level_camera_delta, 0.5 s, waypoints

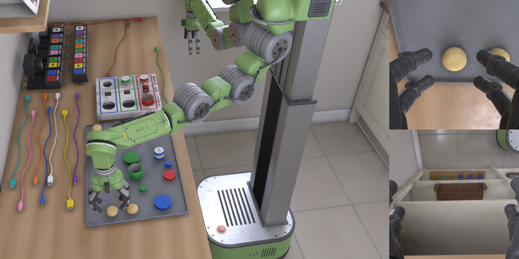R 17 1161 1959, 0 100 0, 17 0 -98, 126, tips 18 -74 147, 18 74 147, -18 74 147, -18 -74 147. L -230 1109 905, 0 100 1, 98 0 17, 50, tips 18 33 146, 18 -33 146, -18 -33 146, -18 33 146. Base. Camera 1157, 2 66 75, 100 -3 0

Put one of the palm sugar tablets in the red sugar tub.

R500500500500500500500 L501529499500499500483t500491500i500508500m500507500r500493500 B500500500
